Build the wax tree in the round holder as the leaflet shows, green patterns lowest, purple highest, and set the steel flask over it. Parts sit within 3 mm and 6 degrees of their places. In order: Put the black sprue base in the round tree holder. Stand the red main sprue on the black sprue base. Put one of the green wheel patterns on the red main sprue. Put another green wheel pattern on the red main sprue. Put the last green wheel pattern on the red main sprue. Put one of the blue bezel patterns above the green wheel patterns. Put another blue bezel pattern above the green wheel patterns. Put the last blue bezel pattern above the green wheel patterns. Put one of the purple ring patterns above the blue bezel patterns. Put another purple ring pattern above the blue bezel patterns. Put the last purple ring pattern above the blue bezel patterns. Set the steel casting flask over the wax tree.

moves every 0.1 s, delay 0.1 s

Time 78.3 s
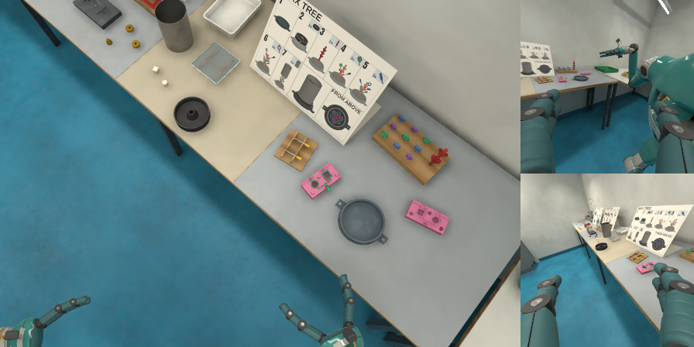C571 R527741261459529586591512539126t500425646i512574647m488574647e565795189 L393754240599507509509490401126t500575645i512426647m488426647e332803182

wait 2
R500498503501500500500
R499496506503500500500
R498494510504499500500
R498491514506499500500
R498488519508499500500
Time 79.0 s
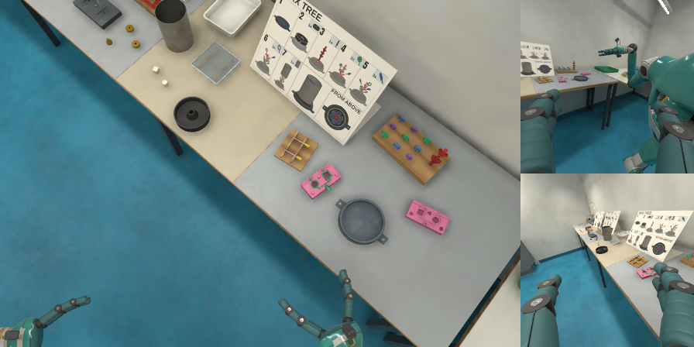C571 R526739264458525587591511541126t500425646i512574647m488574647e564795191 L393754240599506509509490401126t500575645i512426647m488426647e332803182

R496486522510499500500
R495483525512499499500
R494480527513500499500
R492478529514500498500
R490475531516500497500
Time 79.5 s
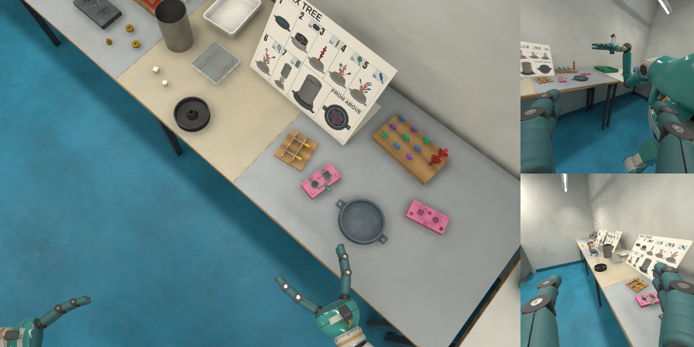C571 R524730275457510590590502543126t500425646i512574647m488574647e563795201 L393754240599507509510490401126t500575645i512426647m488426647e332803182

R488473532518501496500
R485471532520501495500
R482469531521502493500e493495527
R479468530522503492500e493493528
R475466527524503491500
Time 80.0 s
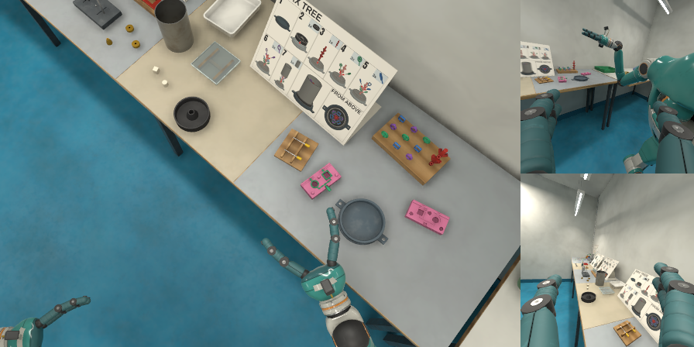C571 R516713294457480588590477538126t500425646i512574647m488574647e560793216 L393754240599507509509490401126t500575645i512426647m488426647e332803182

R470466523525503489500
R465465518526504487500
R460465513528505485500e489486530
R455467507530505484500e490484528
R450471501531505483500e489483527
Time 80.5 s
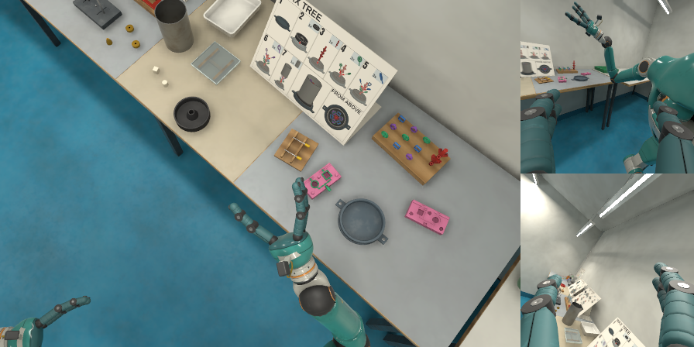C571 R497694303455450574582443512126t500425646i512574647m488574647e554787233 L393754240599506509509490401126t500575645i512426647m488426647e332803182

R446475495532505482500e488482527
R442478489534505480500e489479525
R441484483536505479500e490477523
R439489477539505478500e490475522
R439496473542506477500e491473520
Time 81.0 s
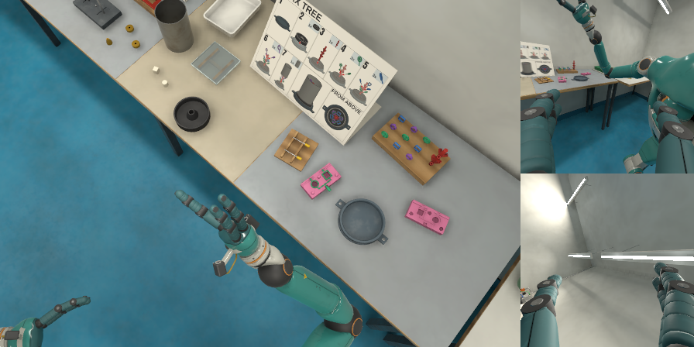C571 R470682298441433544559426467126t500425646i512574647m488574647e548777247 L393754240599506509509490401126t500575645i512426647m488426647e332803182

R442502470546506476500e491470519
R447510471548506475500e491469517
R453519476547506475500e491469515
R460525482547506475500e493468512
R467531491544506475500e493469510
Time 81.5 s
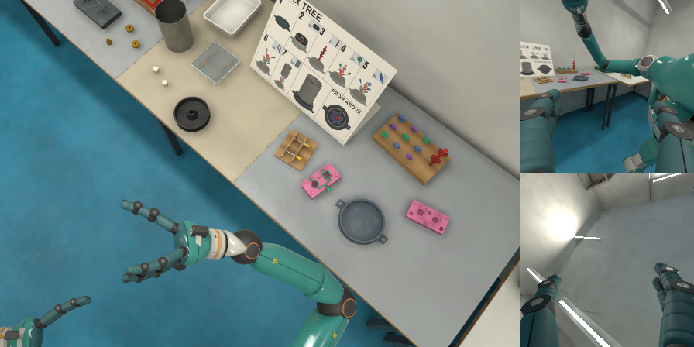C571 R437688282413451495523469408126t500425646i512574647m488574647e542762257 L393754240599506509509490401126t500575645i512426647m488426647e332803183

R476534500542505474500e495469507
R484536508538505474500e494471506
R491537515535505474500
R498537520531504475500
R506534524528504475500
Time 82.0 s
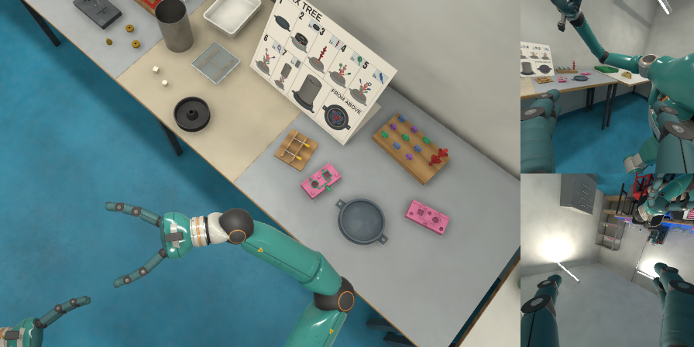C571 R427708285401505486515532407126t500425646i512574647m488574647e539747261 L393754240599506509509490401126t500575645i512426647m488426647e332803182

R511530526524505476500
R516525527521505478500
R518521525517504480500
R519517523514504482500
R518513520511504484500
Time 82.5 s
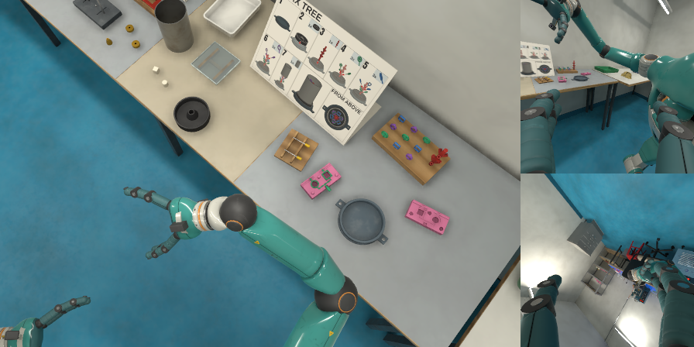C571 R435724299411546502528558424126t500425646i512574647m488574647e538737261 L393754240599506509509490401126t500575645i512426647m488426647e332803182

R516510517508503487500
R513507513506502490500
R510505509504502493500
R506502504
R502501502501501499500
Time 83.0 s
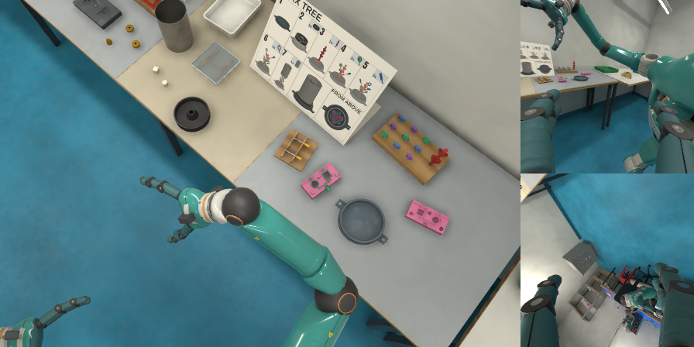C571 R443728307422561513536561430126t500425646i512574647m488574647e537733261 L393754240599506509509490401126t500575645i512426647m488426647e332803182

R500500500
hold
hold
B501500499
B505498494
B512495484
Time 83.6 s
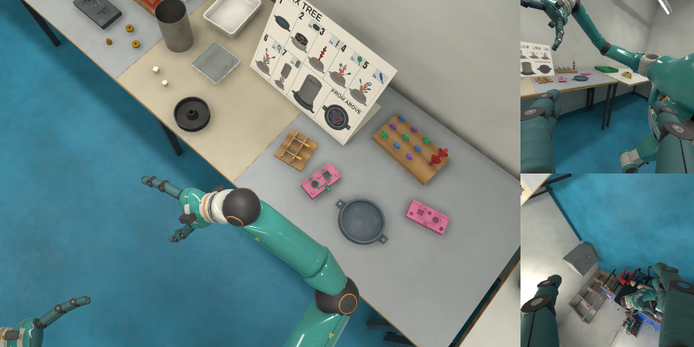C571 R443728307422562514536561430126t500425646i512574647m488574647e538733260 L393754240599506509509490401126t500575645i512426647m488426647e332803183

B521492472
B530489461
B537486452
B543482443
B548480435
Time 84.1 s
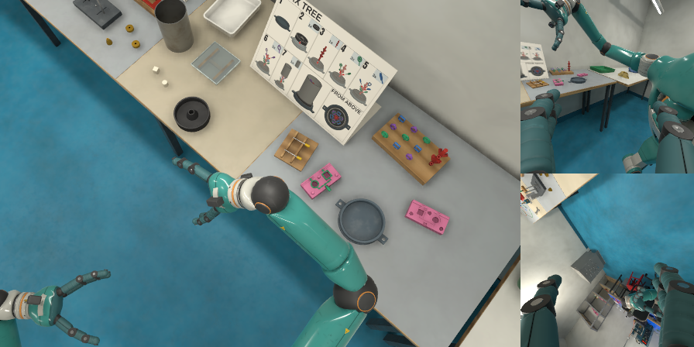C571 R458728317424562521529561427126t500425646i512574647m488574647e550733262 L402754255600506500500490400126t500575645i512426647m488426647e337803209

B553478429
B557476424
B559475422
B560474420
B559474420
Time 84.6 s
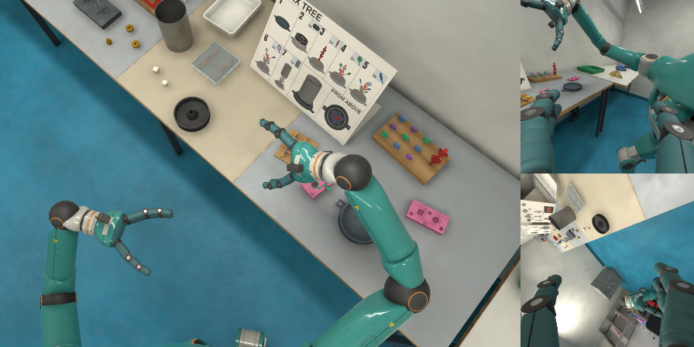C571 R508728340433562542507561421126t500425646i512574647m488574647e579733262 L437754297596506471472490405126t500575645i512426647m488426647e359803266

B558475422
B555476426
B552478431
B547480436
B542483444
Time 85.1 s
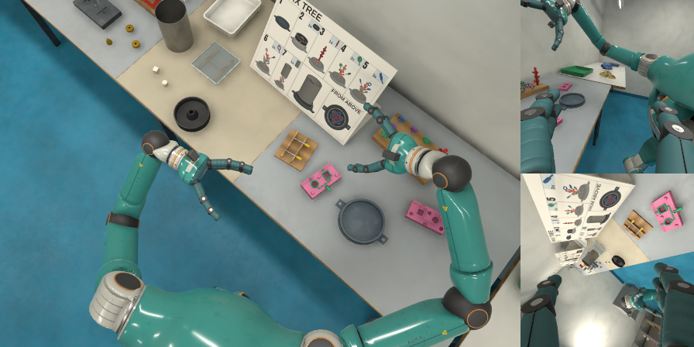C571 R563728348447562559485561422126t500425646i512574647m488574647e608733253 L482754327583506445446490416126t500575645i512426647m488426647e399803319

B535486453
B528490463
B520493474
B511496485
hold
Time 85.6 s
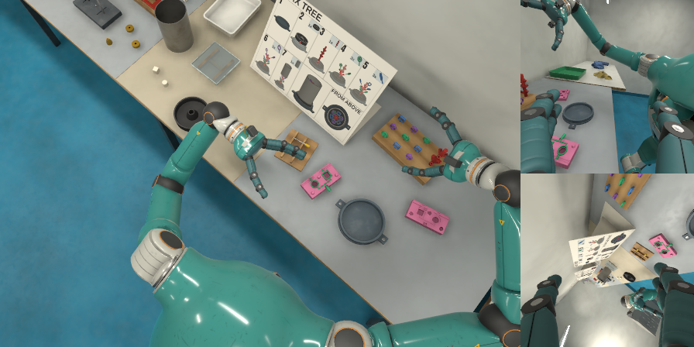C571 R593728346457561566473561426126t500425646i512574647m488574647e624733244 L510754337574507433434490426126t500575645i512426647m488426647e428803343

hold
hold
hold
hold
hold
